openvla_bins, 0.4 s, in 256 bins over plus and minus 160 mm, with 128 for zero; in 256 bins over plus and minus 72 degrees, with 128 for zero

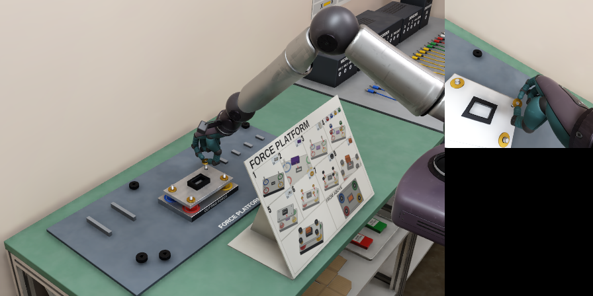R -46 39 1593, -3 87 48, -66 -38 65, 10, tips 16 28 107, 19 60 109, 7 45 63, -10 43 56, -22 42 51. Base. Camera 951, 1 -85 -53

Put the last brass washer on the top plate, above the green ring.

128 135 132 128 128 128 0 128 128 128 128 128 128 128 128 128 128 128 128 128 128 128 128 128 128
